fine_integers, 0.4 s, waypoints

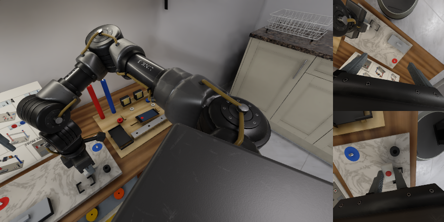R 456 -155 69, 0 0 -100, -95 31 0, 29. L 528 -7 285, 0 0 -100, 0 100 0, 110. Base. Head -62 45. Camera 88 -72 613, 33 -62 -71, -88 -47 0
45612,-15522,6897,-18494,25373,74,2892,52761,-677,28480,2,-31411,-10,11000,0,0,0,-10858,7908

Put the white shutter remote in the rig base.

44719,-11027,5285,-17741,25921,34,2287,52757,-683,28470,-5,-31413,0,11000,4,0,1,-10848,7907
